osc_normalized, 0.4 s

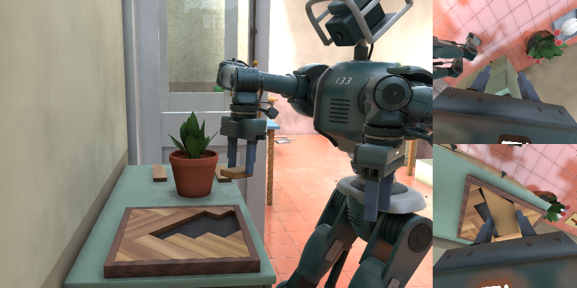R 431 114 174, 6 3 -100, -43 90 0, 48. L 290 443 169, 0 0 -100, 84 55 0, 58. Base. Camera 775 1038 433, -29 -94 -20, -96 29 0

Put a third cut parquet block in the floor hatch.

[0.157, 0.101, -0.504, 0.004, 0.001, 0.150, 0.31, 0.000, 0.000, 0.000, 0.000, 0.000, 0.000, -0.06, 0.000, 0.000, 0.000]
